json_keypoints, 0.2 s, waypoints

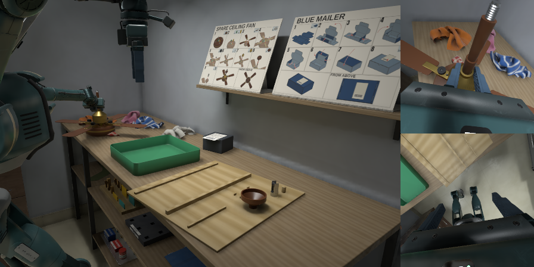R 405 -99 423, 0 0 -100, 0 -100 0, 110. L 233 923 161, 18 85 -49, 98 -20 2, 30. Base. Camera 352 -874 477, 27 93 -26, 96 -27 1
{"right": {"points": [404.4, -99.4, 543.5, 404.6, -34.3, 423.5, 404.4, -164.3, 423.4]}, "left": {"points": [211.9, 820.9, 219.6, 257.8, 918.5, 161.3, 209.1, 928.3, 160.5]}, "base": [0.0, 0.0, 0.000]}

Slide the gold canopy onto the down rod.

{"right": {"points": [404.7, -99.6, 543.3, 404.8, -34.5, 423.3, 404.6, -164.5, 423.3]}, "left": {"points": [211.8, 821.1, 204.5, 243.3, 921.5, 145.9, 223.7, 925.5, 145.5]}, "base": [0.0, 0.1, 0.000]}
